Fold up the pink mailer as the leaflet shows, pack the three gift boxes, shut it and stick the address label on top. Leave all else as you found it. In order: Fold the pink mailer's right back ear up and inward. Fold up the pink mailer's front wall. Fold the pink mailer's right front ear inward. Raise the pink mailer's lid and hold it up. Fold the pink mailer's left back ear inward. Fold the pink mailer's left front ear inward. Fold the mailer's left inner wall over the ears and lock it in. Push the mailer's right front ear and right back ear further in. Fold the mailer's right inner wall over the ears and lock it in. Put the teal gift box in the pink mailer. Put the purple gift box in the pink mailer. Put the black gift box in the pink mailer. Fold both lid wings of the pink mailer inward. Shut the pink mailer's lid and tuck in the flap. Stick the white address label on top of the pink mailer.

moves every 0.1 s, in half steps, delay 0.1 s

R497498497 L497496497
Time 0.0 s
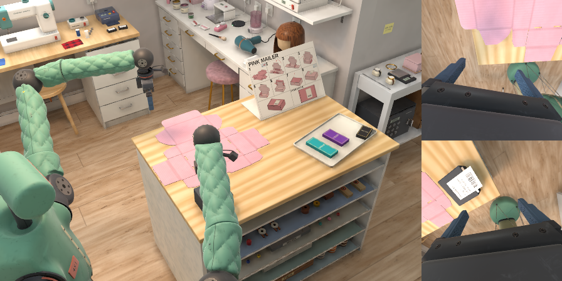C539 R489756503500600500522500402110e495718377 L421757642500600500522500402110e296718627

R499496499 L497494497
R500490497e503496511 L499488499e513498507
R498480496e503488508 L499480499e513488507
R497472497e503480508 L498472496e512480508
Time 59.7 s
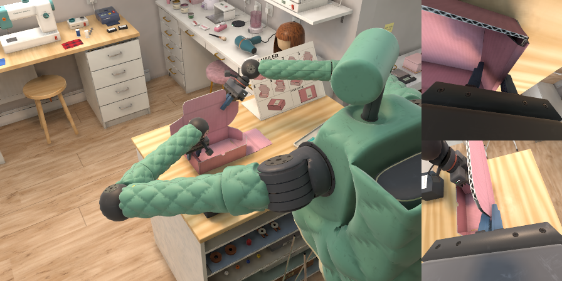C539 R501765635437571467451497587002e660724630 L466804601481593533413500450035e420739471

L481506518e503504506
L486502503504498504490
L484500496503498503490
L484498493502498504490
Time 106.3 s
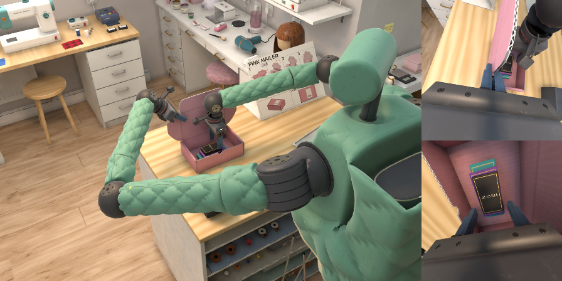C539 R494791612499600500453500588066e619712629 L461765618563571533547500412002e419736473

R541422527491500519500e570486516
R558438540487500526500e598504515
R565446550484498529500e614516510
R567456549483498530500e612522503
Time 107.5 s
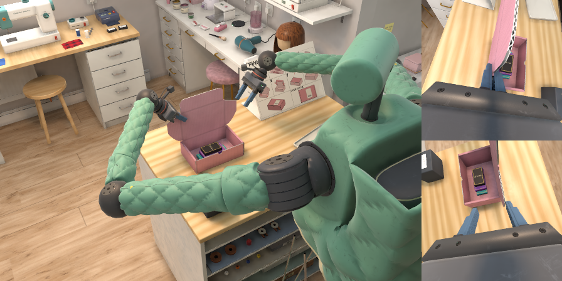C539 R524761647441574469452499588060e678721628 L461765618562571533547500412002e419736473

R497488577484500529500
R478504553488500524500
R463520528491500519500
R471516508496500510500
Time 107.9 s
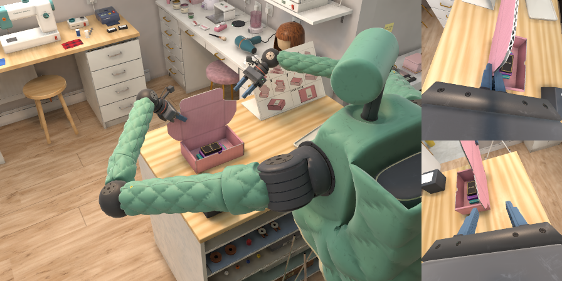C539 R520762660429559462452499588060e674731626 L461765618562571533547500412002e419736473

hold
hold
R503496497
hold
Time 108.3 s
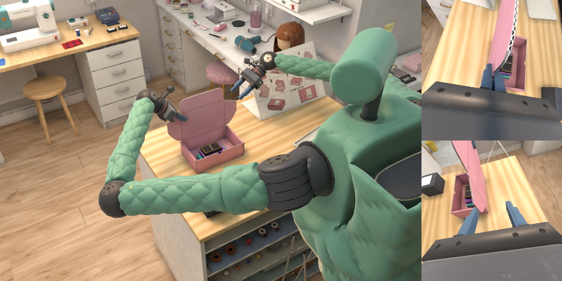C539 R518763660428558462452498588060e673733626 L461765618562571533547500412002e419736473

hold
R503498500
hold
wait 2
R475520482
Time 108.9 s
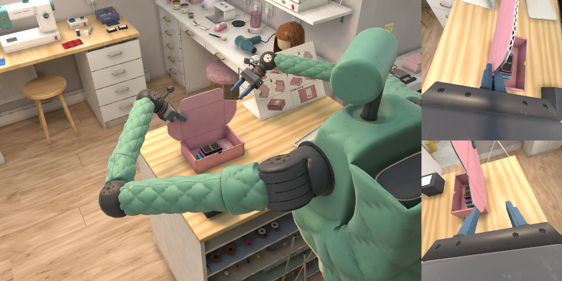C539 R518763660428558462452498588060e673733626 L461765618562571533547500412002e419736473

R452540466e449526499
R461534448e463522498
R476526429e488520495
R490506428e498514496
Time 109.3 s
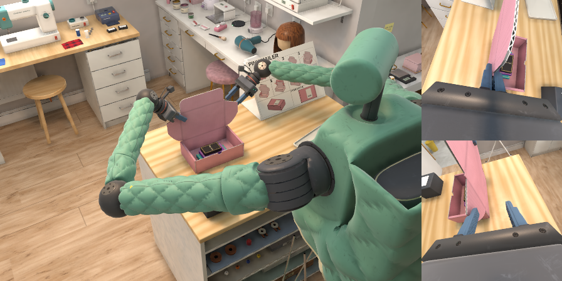C539 R511770650428558462452499588060e670736625 L461765618563571532546499411002e419736474

R485500428e491510497
R463498440e466510501
R448498459500500500465e444510505
R440500471500498500500e431512504
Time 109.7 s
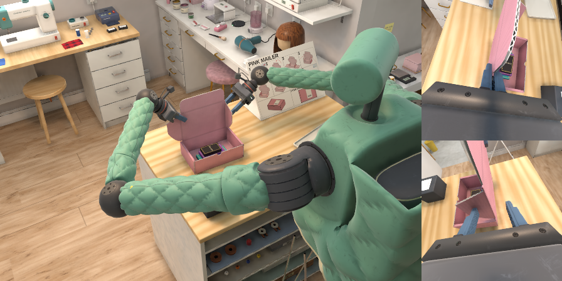C539 R504771638428558462452499588055e666737626 L461765618563571533546500411002e419736473

R444500481500496500500e429512502
R467498491e450510500
Re474510498
R503494500500500503500
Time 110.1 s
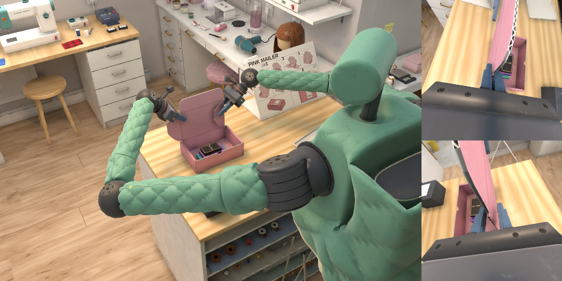C539 R496771636429558460451499587025e659738626 L461765618562571533547500412002e419736473

R504496498500500503475
hold
hold
hold
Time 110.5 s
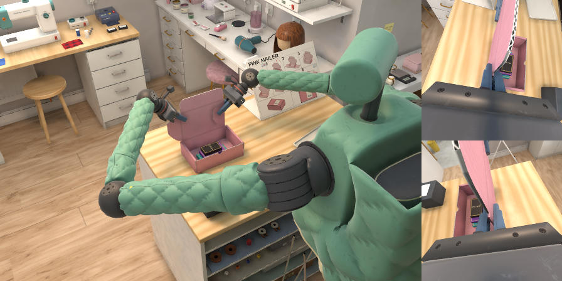C539 R496771635428557460450498587008e659738626 L461765618562571533547500412002e419736473

hold
hold
L503498500500500500538
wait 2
R501496499 L503494497
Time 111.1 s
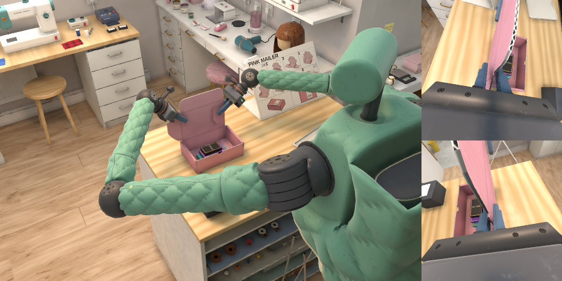C539 R496771635428557460450498587008e659738626 L461765618562571533547500412039e419736473

L498490496
L478468485
L457444473501500501519
L444438469503500500500
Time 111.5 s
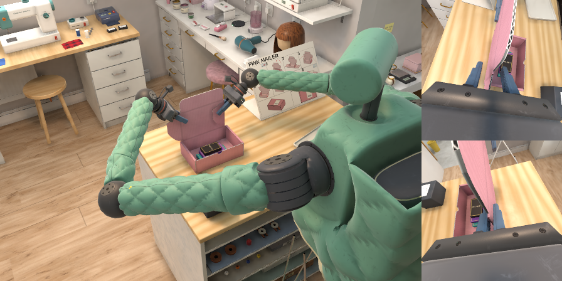C539 R496771635428557460450498587008e659738626 L457761616562571533547500412040e417733470

L438450475506500497500e493484490
L433488490507500490500e501504499
L431524504509500484500
L430546511509500481500
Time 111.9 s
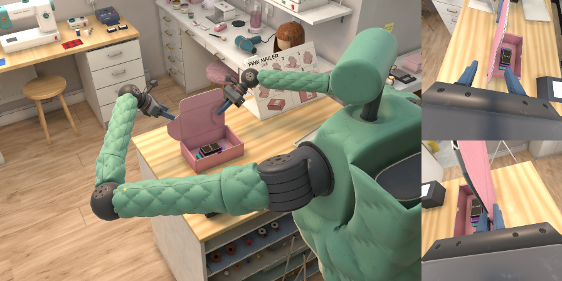C539 R496771635428557460451498587008e659738626 L443755612566566536547502412059e416733466

L434544509509500484500
L461526504505500491500
hold
hold
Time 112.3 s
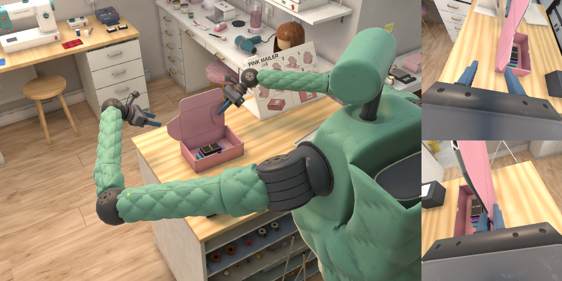C539 R496771636428557460450499587008e659738626 L431763614572557539547501412059e418738467

hold
hold
hold
hold
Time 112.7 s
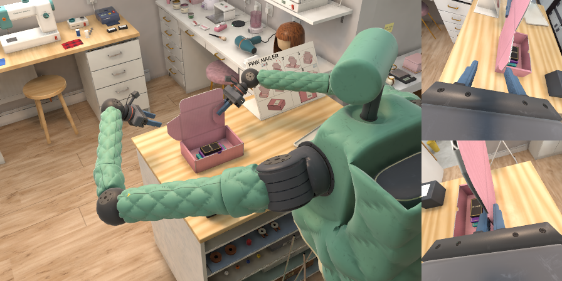C539 R496771635428557460451498587008e659738626 L431762614572558539547502412059e418738467

R503496500 L504496501
hold
hold
hold
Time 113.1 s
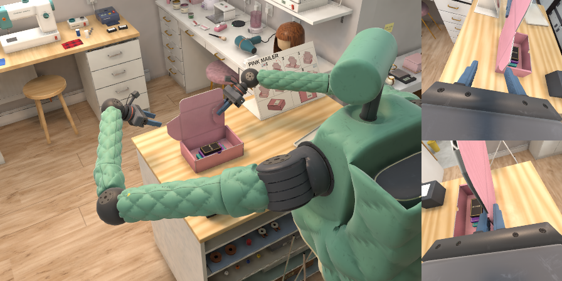C539 R496771636428557460450498587008e659738626 L432762614572558539547502412059e418738468

hold
L526514510
L550534522e517522538
L560536515500502500500
R501496499500500500500 L561526499
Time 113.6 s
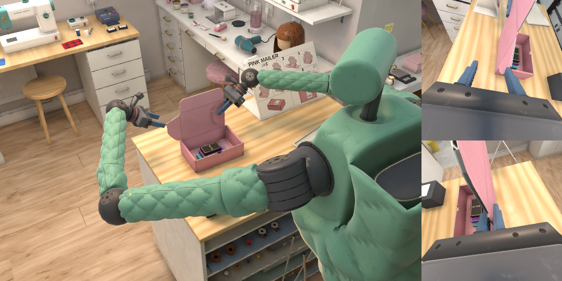C539 R497771636429558460450498587008e659738626 L437766617572557539547501412059e419740469

L569528488
L560508474
L558498473
L565498484e503508497
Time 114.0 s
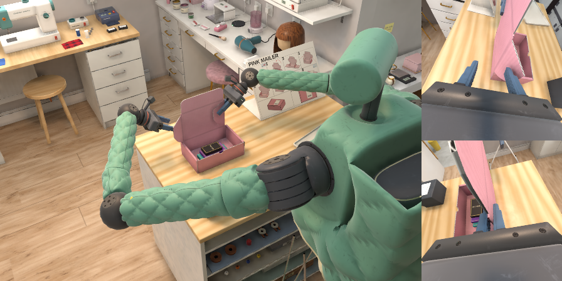C539 R496771636429558459449499586008e658738626 L448770614572557538546501411059e420743466

L560498506e509508525
L552496529500500500466e516512548
L549498538500502500500e519514559
L544500532500504500500e519514556
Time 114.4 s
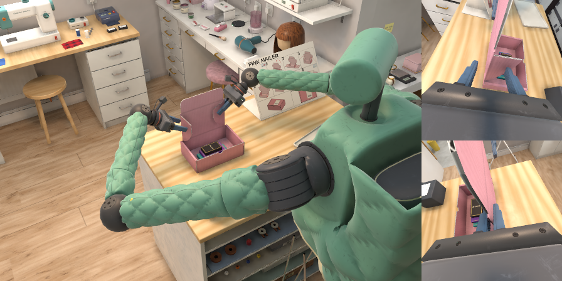C539 R496771636429558460451499587008e659738626 L461770616572558538546502411059e421744469

L525498518
hold
hold
L501494499500500500475
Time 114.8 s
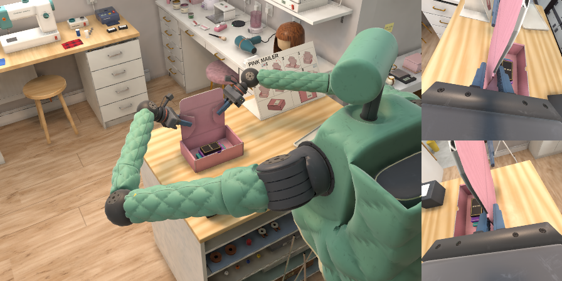C539 R496771636428558461451499587008e659738626 L465771620573558537545501410025e422745472

L503496500
hold
hold
hold
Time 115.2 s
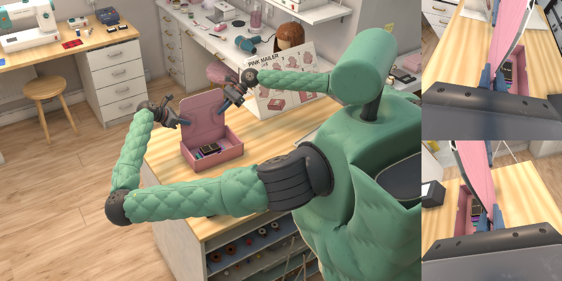C539 R496771636429558460450498587008e659738626 L465771620573558537544501410008e422745472

hold
R501496499500500500522
hold
hold
hold
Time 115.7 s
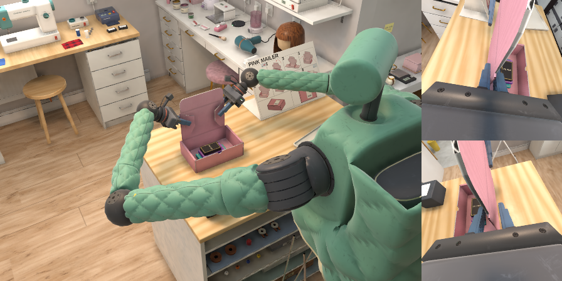C539 R496771636429558460450499587030e658738626 L465771620573558537544501410008e422745472

R508496500500502500520
R528492502500504500500e514498500
R551486504500504500500e537492499
R568478512501504501500e551494495
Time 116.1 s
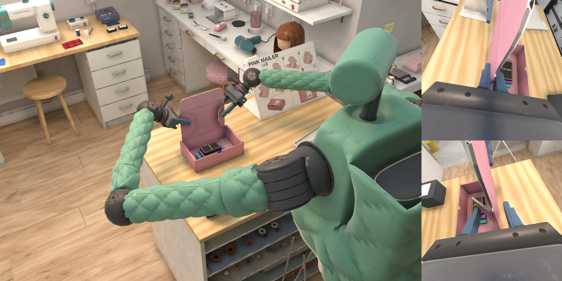C539 R501770636428558462452499588050e664736626 L465771620573558537544501410008e422745472

R573472519500504500500e551490495
R565458528503502491500
R552440532509500481500
R531432529513498474500
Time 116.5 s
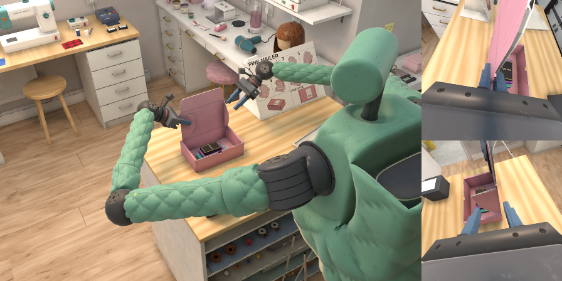C539 R515761642431563465454499589050e675728627 L466771620573558537544501410008e422745472

R514428524516498468500
R506430520517500467500e451416526
R505428521517500467500e446412523
R501430520517500467500
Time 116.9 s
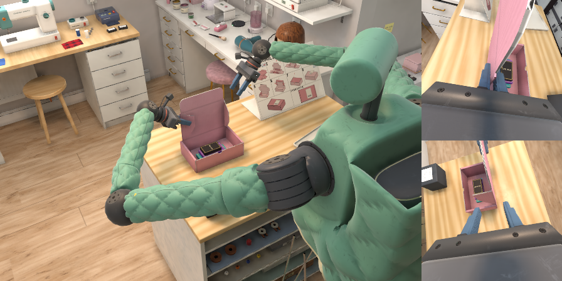C539 R517746647449582474453499588050e669709632 L465771620573558537544501410008e422745472

R491432516517500467527
R468442505516500468500
R445454495515500470500
R423474483513500474500e366452500 Le506504517
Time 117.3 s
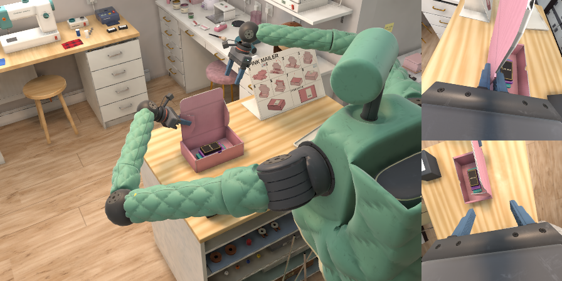C539 R510734649470594484453500588077e651694634 L465771620573558537544501410008e422745472

R409486475512500478500e355460494
R406492469511500480500e355472485
R406494469511500480500e355478477
R407494471511500483500e356484470
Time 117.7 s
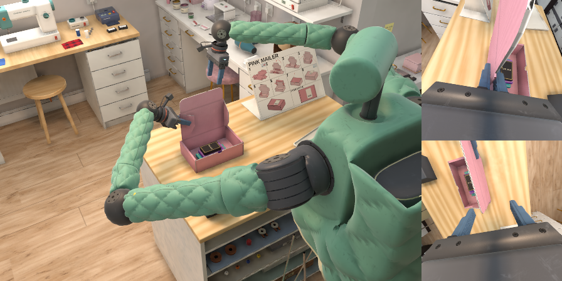C539 R489733644486599492453501588077e623685632 L465771620573557537544501410008e422744472

R408492472511500483500e357478460
R407494471511502483500e353482450
R414492472511502485500e364488447
R450492483505500491500e408496461
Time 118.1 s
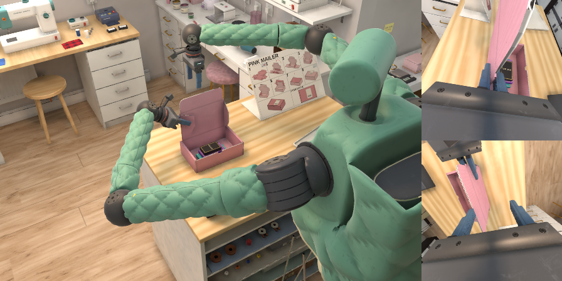C539 R468732638499600499454500589077e596679623 L465771620573557537544501410008e422745472

R488496495503500497500e455508480
Re478514491
hold
hold
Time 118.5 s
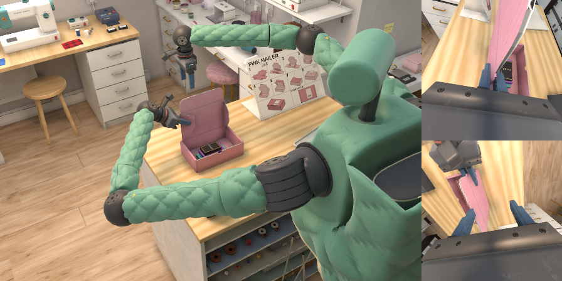C539 R466732637500600500454500589077e593678621 L466771620573558537544501410008e422745472

hold
R501498496 L500496497
R501498496 L501496496
hold
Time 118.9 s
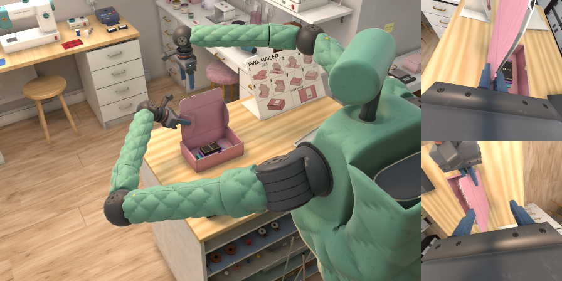C539 R466732637501600500453500589077e593678621 L465771619573557537545501411008e422745472

hold
hold
hold
R506542497500496500500
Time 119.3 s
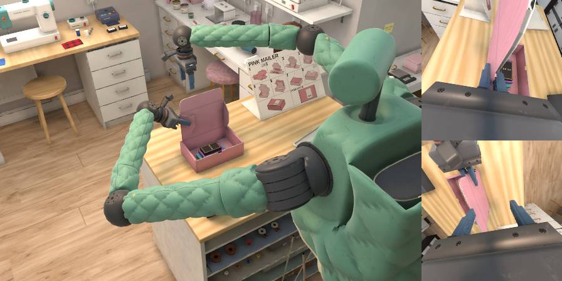C539 R466732637500600500454500589077e593678621 L465771619573557537545501410008e422745472

R510578490 L503496497501500501500
R524568462499496501500e507548507 L505496494509500505500
R539528435e524520512 L509496487516500509500
R544514429e523516511 L512498481520500511500
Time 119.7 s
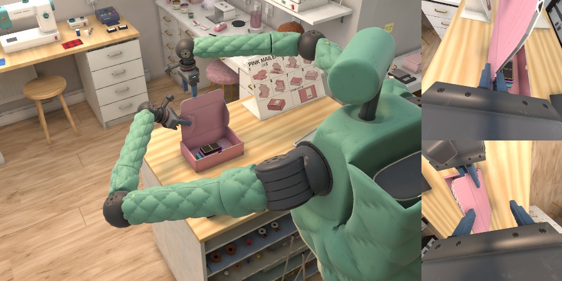C539 R470745630500600500451500587076e598684624 L466771618571558541544509411008e421745469

R540524434e513524507 L509498481520500511500
R533536444 L505498486520498511500
R529548451 L507502487519498509500
R529554451 L507500487520498508500
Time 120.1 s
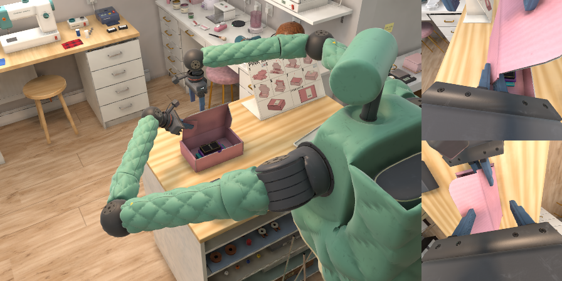C539 R477751617499600500452500587076e604688627 L468772614566557549542527413008e421747461

R531560452 L508500486520498508500
R524556465501500499500e496532499 L508500486519498509500
R516556477e488532495 L508500486519498509500e505516494
R507554490e486538495 L508500486520498508500e506514481
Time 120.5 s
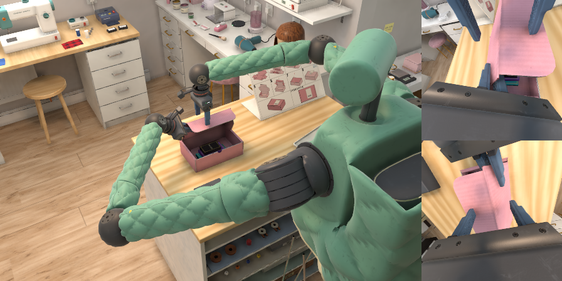C539 R481764610500600500452500588077e607694627 L470774612561554558539543419008e420749454

R503550500e484534493 L508500486520500508500
R501534501e484526493 L507502490
R503510500
R513482495 L504496498500500500500
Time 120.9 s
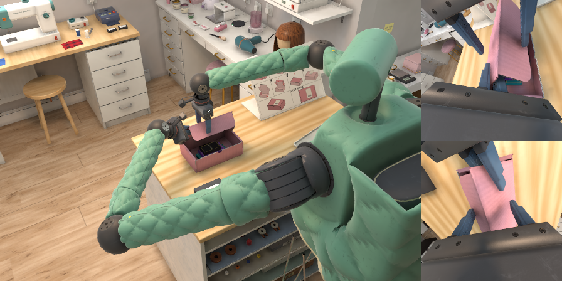C539 R482771609501600500452501587077e606697627 L470775610559551563537552423008e421749450

R522462488 L504496498500500500522
R522448494
R518448501 L503496494500500500540
R513468504 L489498482503498500521
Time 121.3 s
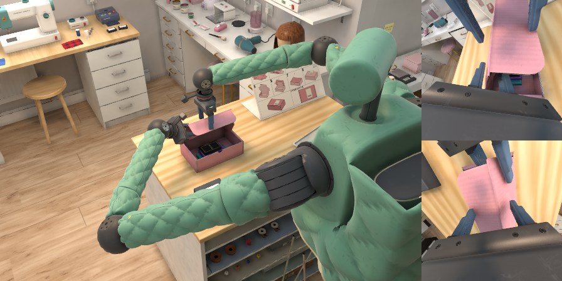C539 R485762608500600500452500587077e610693629 L471774609558551563538552423048e421749449

L475498468504496498500
R501498499 L467496459503496497500
L466494454501496499500
L454484446501496499500
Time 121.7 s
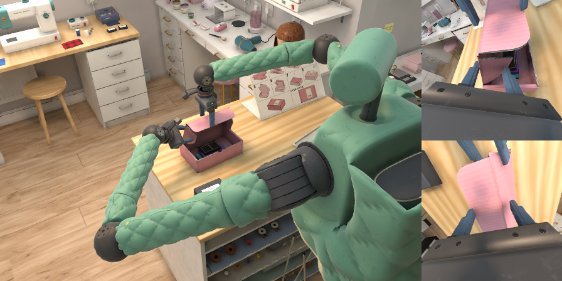C539 R486761608500600500451500587077e611692629 L463774601557549566541553425050e419748439

R504496498500500500495 L450480448500500500510e492478459
R504500496 L460490484502514507500
R505506494501500501500 L473506526500526514500
R508510494 L480514547501530517500
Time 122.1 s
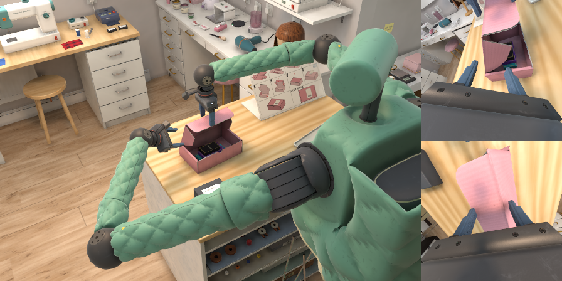C539 R486761607500600500452500588072e611693629 L454773598560551561531555423060e419746438

R508510494501500501500 L479514549499532518500
R508506491 L479514543499532518500
R508504488 L480512542501530517500
R507506487501500501500 L479510540502530518500e513500597
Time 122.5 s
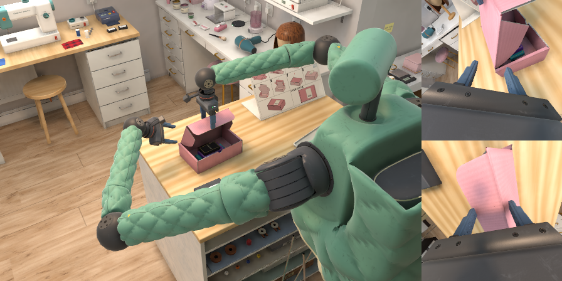C539 R487763606500600501452499587072e612694629 L449777608566559546505558418060e421748456

R507506490e490506496 L479512543501530520500e515492601
R508506491501500501500 L480514545499530518500
R507508493501500501500 L489516541499530518500
R508510491501500501500 L500518541501530520500
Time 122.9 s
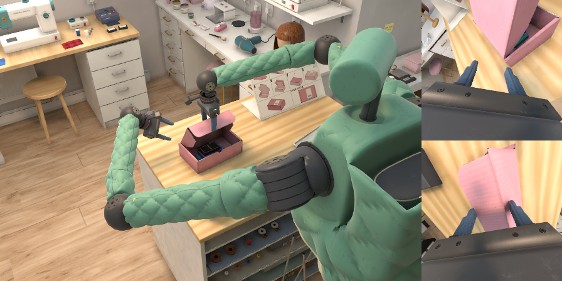C539 R488765604499600502451498587072e612694629 L444781617567568530478557421060e423746474

R508508491 L513520539501530520500
R507506490501500501500 L528522534501530517500
R507506490 L541524533501530517500
R507508490501500501500 L551528531501530520500
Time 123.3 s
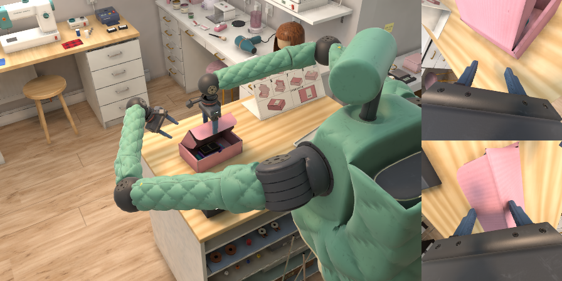C539 R489767603498600503451497587072e613695629 L449787626563576515453553429060e429745491

R507508493 L556528531501530520500e537492581
R505504494 L559528531501530517500e540492581
L558528529501530517500
L559530528501530517500
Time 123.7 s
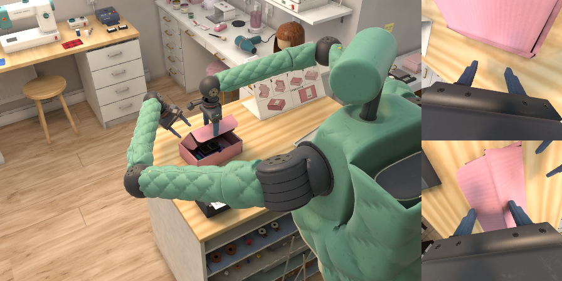C539 R490769602498600504451496587072e613695629 L461794633554584502431545443060e435743504

L557526521501528517500
L551516495500520511500
L540506469500508506500
L522500471500502503500
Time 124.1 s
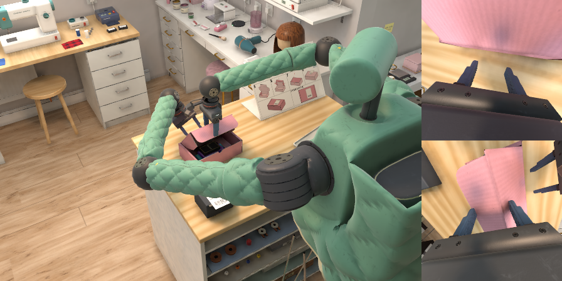C539 R490769602498600503451496587072e613695629 L472799632546588495420539454060e438744508

hold
hold
R504498501500500500500
hold
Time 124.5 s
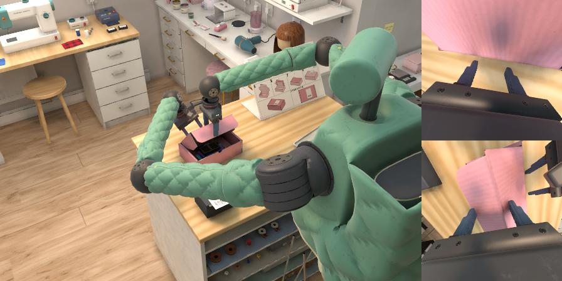C539 R490769601498600503451496587072e613695629 L473798631546589494420539455060e438745508

hold
hold
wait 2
L500496486500490500500
R501500499501500501500 L498498473500482500500e488506478
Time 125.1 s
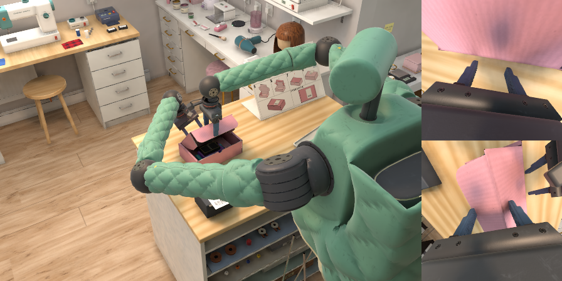C539 R490769602498600503451496587072e613695629 L472798630546589496421539452060e436745506

R503512497513494507500 L498498479
R503524497523488513496 L500496492500496500500
R501532501527488517500
R500532506527492517485
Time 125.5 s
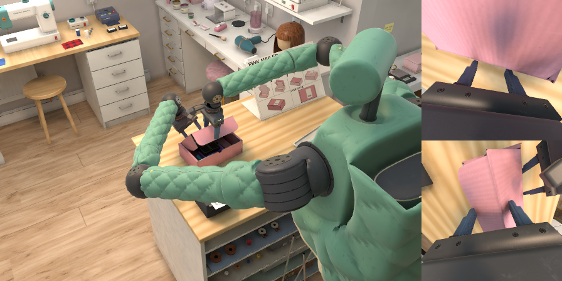C539 R490773601489598517447480582070e614696630 L472798628546589498424539448060e434745502

R496532510525496515500e496510499
R493532513520498513500
R495520509512500508500
hold
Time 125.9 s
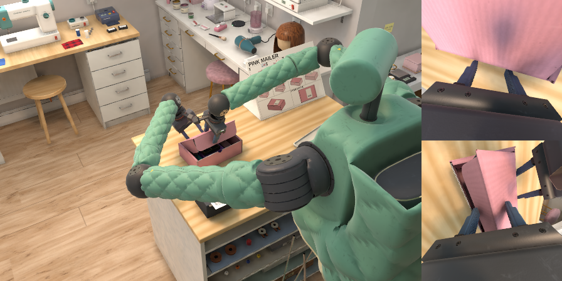C539 R488780603480593530448464577057e614697630 L471798628546589498424539448060e434745502

hold
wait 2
R506512497504500504497 L504498498
R508526491509500505500 L506498497
R511532488510500507500
